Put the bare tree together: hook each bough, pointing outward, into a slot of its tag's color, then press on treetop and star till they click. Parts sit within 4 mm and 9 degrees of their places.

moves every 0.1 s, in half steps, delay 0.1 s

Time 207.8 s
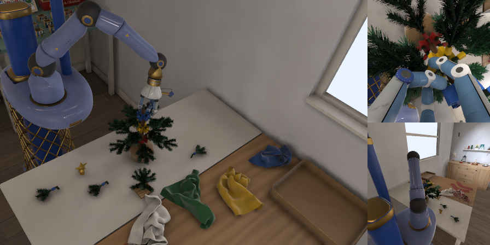C543 R489748517489593465471463412011t500520620i509502647m490502647e428644536

R498500499
hold
R500500500502500501500
hold
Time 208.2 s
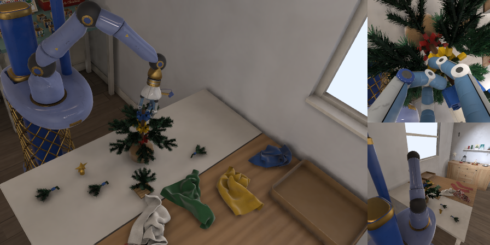C543 R489748517490593465471464411011t500520620i509502647m490503647e428644535

hold
R498502496507500498500
R498506493511500496500
R498508493514500496500
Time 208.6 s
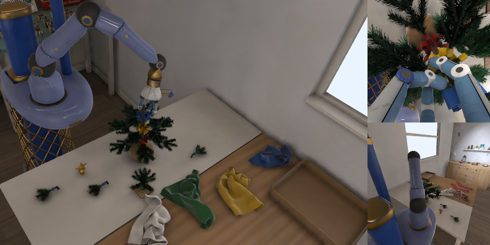C543 R489749517490595470471468410011t500520620i509502647m490502647e428644534

R498508496512500495500
R500508497508500496500
R498508499506500499500
R500506500503500500500
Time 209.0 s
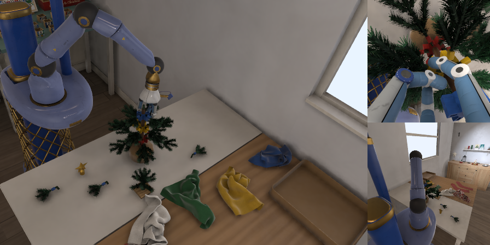C543 R489751516493597475470474408011t500520620i509502647m490502647e427643531

hold
hold
Rt500500498i509505500m492504500
Rt500500499m491505500
